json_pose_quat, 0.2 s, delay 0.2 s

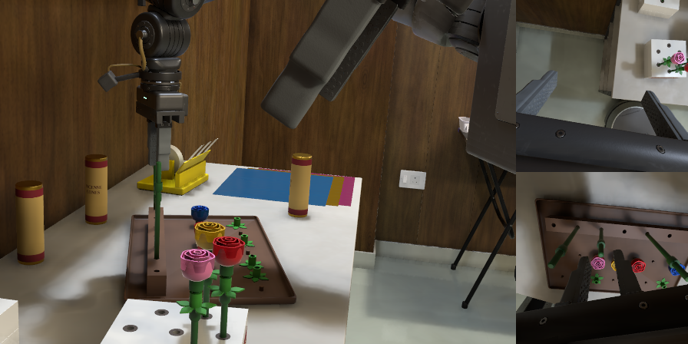R 557 -414 193, 0 0 -100, 28 -96 0, 30. L 509 311 409, 45 -22 -87, -45 -89 0, 110. Base. Camera 617 683 451, -20 -95 -24, -98 19 6
{"right": {"position": [0.557, -0.414, 0.193], "rotation": [0.000, 0.990, 0.140, -0.002], "gripper": 0.030}, "left": {"position": [0.509, 0.311, 0.409], "rotation": [0.059, 0.940, -0.222, 0.251], "gripper": 0.110}, "base": [0.000, 0.000, 0.000]}

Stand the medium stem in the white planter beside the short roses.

{"right": {"position": [0.557, -0.412, 0.165], "rotation": [0.000, 0.990, 0.140, -0.003]}, "left": {"position": [0.509, 0.312, 0.409]}}
